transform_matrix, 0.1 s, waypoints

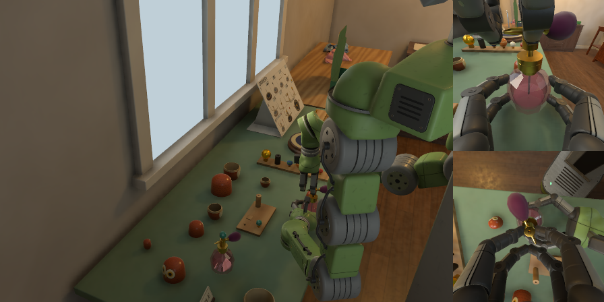R 446 -117 946, -3 -10 -99, -60 80 -6, 11, tips 19 -11 146, 18 16 146, -18 4 146, -18 -5 146. L 428 -124 856, 48 -83 -29, -86 -50 -1, 59, tips 19 38 146, 18 -38 146, -18 -38 146, -18 39 145. Base. Camera -319 790 1766, 70 -50 -51, -57 -82 2
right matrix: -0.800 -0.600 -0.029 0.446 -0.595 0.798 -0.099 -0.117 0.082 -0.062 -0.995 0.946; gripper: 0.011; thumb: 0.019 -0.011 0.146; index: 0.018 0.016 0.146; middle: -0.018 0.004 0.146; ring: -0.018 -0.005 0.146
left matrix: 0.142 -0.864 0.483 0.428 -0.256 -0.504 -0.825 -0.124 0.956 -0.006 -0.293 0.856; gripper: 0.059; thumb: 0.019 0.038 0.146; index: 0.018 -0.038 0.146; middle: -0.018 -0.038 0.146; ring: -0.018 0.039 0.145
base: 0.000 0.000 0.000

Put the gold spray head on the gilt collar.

right matrix: -0.800 -0.599 -0.029 0.446 -0.594 0.799 -0.100 -0.117 0.083 -0.063 -0.995 0.936; gripper: 0.000; thumb: 0.019 0.008 0.134; index: 0.018 -0.014 0.129; middle: -0.018 -0.027 0.125; ring: -0.018 0.025 0.126
left matrix: 0.144 -0.864 0.482 0.426 -0.254 -0.503 -0.826 -0.123 0.956 -0.004 -0.292 0.852; gripper: 0.045; thumb: 0.018 0.010 0.137; index: 0.024 0.003 0.131; middle: -0.012 0.004 0.133; ring: -0.012 -0.003 0.133
base: -0.001 0.000 0.000
